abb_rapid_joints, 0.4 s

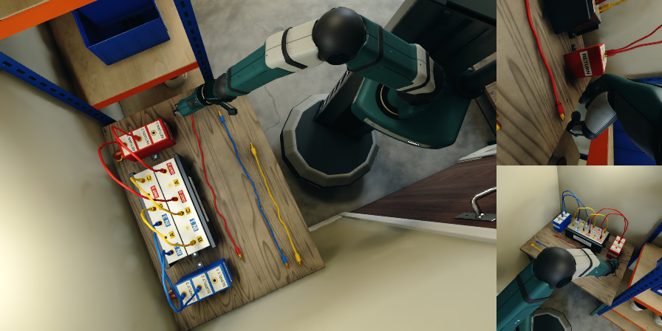R joints 67 46 99 -14 -43, 309 -609 49, -25 -45 -86, 83 -55 4, 12, tips 17 28 107, 17 66 108, 6 44 74. Torso joints 657. Base. Camera 522 -269 1032, -11 -6 -99, -42 91 -1
MoveAbsJ [66.7,46.1,98.7,-13.8,-43.0], vmax, fine, tool0;
g_MoveTo 11.8;
Set_thumb [17.5,28.2,106.6];
Set_index [17.4,66.1,107.6];
Set_middle [5.9,43.9,74.0];
Set_torso [657.0];
Set_base [0.0,0.0,0.0];

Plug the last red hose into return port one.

MoveAbsJ [66.7,49.8,97.5,-16.3,-43.0], vmax, fine, tool0;
g_MoveTo 11.5;
Set_thumb [17.4,28.4,106.5];
Set_index [17.5,66.1,107.4];
Set_middle [5.8,44.0,74.2];
